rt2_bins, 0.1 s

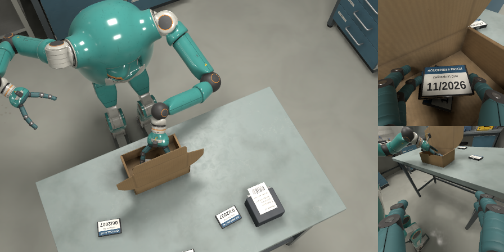R 216 -394 972, 67 58 -47, 62 -78 -7, 126, tips 0 -75 146, 12 74 147, -12 74 147. L 614 -46 903, 66 -38 -65, -56 -83 -8, 101, tips 0 64 147, 12 -66 147, -12 -43 150. Base. Camera 1249 -215 2620, -39 19 -90, 42 91 1

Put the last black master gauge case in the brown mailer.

0 128 128 128 128 128 128 0 128 128 128 128 128 128 128 128 128 128 128 128 128 128 128 81 128 128 128 128 128 128 128 128 128 128 128 128
